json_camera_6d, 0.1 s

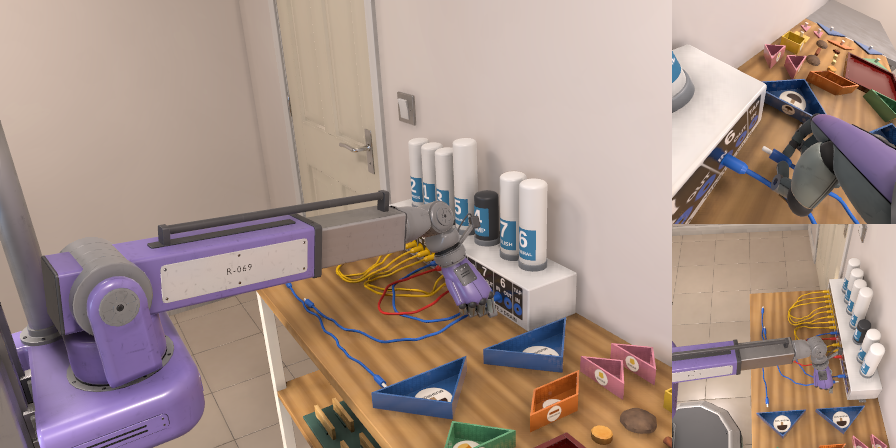R 305 184 1377, 24 70 67, 43 54 -72, 0, tips 18 37 105, 19 57 103, 7 32 70, -8 29 64, -17 31 56. Base. Camera 767, -11 -92 -38
{"arm": {"position": [0.305, 0.184, 1.377], "rotation": [0.868, -0.464, 0.175, 0.435, 0.543, -0.718], "gripper": 0.000, "thumb": [0.018, 0.037, 0.105], "index": [0.019, 0.057, 0.103], "middle": [0.007, 0.032, 0.070], "ring": [-0.008, 0.029, 0.064], "little": [-0.017, 0.031, 0.056]}, "base": [0.000, 0.000, 0.000]}

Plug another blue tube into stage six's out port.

{"arm": {"position": [0.317, 0.189, 1.384], "rotation": [0.868, -0.465, 0.174, 0.435, 0.544, -0.717], "gripper": 0.000, "thumb": [0.021, 0.061, 0.083], "index": [0.025, 0.037, 0.087], "middle": [0.007, 0.032, 0.070], "ring": [-0.008, 0.029, 0.062], "little": [-0.017, 0.031, 0.056]}, "base": [0.000, 0.000, 0.000]}
